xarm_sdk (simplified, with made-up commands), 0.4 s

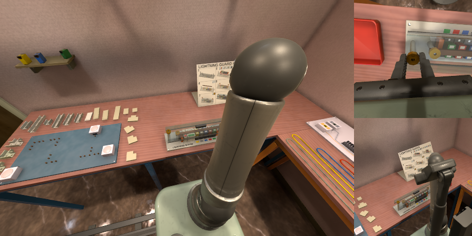R 376 -258 117, 0 0 -100, -16 99 0, 24. Base. Head -12 49. Camera 9 134 632, 65 -13 -75, -20 -98 0
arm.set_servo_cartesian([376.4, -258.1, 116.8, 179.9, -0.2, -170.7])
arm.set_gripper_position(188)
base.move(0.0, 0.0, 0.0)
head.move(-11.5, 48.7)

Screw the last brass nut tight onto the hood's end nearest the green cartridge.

arm.set_servo_cartesian([376.6, -257.4, 115.7, 180.4, 0.0, -219.8])
arm.set_gripper_position(5)
